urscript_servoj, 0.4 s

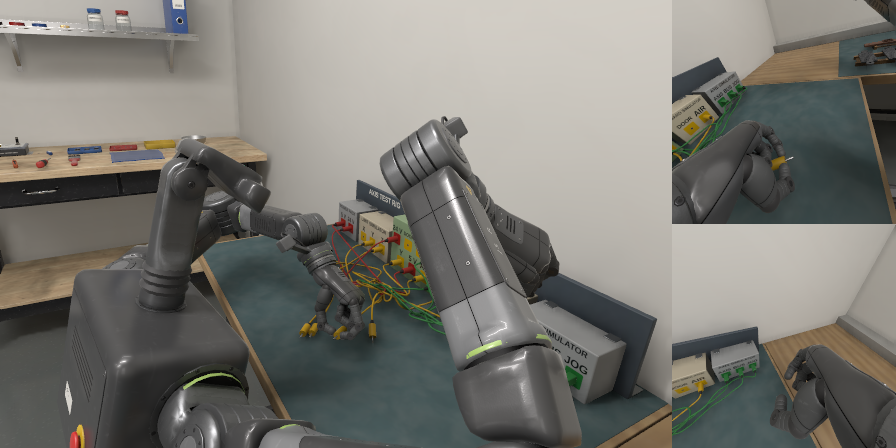R joints 163 63 -91 114 90 -111 107, 442 -313 271, 39 27 -88, 57 -82 0, 13, tips 17 27 106, 18 67 108, 6 44 75, -10 40 67, -21 39 60. L joints 116 37 -84 120 106 -50 27, 385 -37 41, -31 -23 -92, -46 89 -7, 1, tips 18 -37 105, 19 -62 108, 6 -45 62, -10 -43 56, -22 -42 51. Torso joints 117. Base. Camera -39 -573 531, 57 74 -35, 79 -61 2
servoj([2.8507, 1.1045, -1.5853, 1.9829, 1.5718, -1.9351, 1.8716]) # right
rq_move(220) # right
set_thumb([0.017, 0.027, 0.106]) # right
set_index([0.018, 0.067, 0.108]) # right
set_middle([0.006, 0.044, 0.075]) # right
set_ring([-0.010, 0.040, 0.067]) # right
set_little([-0.021, 0.039, 0.060]) # right
servoj([2.0178, 0.6452, -1.4674, 2.0952, 1.8471, -0.8788, 0.4748]) # left
rq_move(252) # left
set_thumb([0.018, -0.037, 0.105]) # left
set_index([0.019, -0.062, 0.108]) # left
set_middle([0.006, -0.045, 0.062]) # left
set_ring([-0.010, -0.043, 0.056]) # left
set_little([-0.022, -0.042, 0.051]) # left
set_torso([0.117])
set_base([0.000, 0.000, 0.0000])

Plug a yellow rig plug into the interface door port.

servoj([2.8513, 1.1047, -1.5850, 1.9838, 1.5723, -1.9356, 1.8723]) # right
rq_move(219) # right
set_index([0.017, 0.067, 0.108]) # right
set_middle([0.006, 0.044, 0.074]) # right
set_ring([-0.010, 0.040, 0.066]) # right
servoj([2.1106, 0.6787, -1.4365, 2.0780, 1.8514, -0.9310, 0.6098]) # left
rq_move(255) # left
set_thumb([0.021, -0.051, 0.097]) # left
set_index([0.021, -0.048, 0.101]) # left
set_ring([-0.011, -0.043, 0.055]) # left
set_little([-0.021, -0.041, 0.051]) # left
set_base([0.000, 0.000, 0.0001])
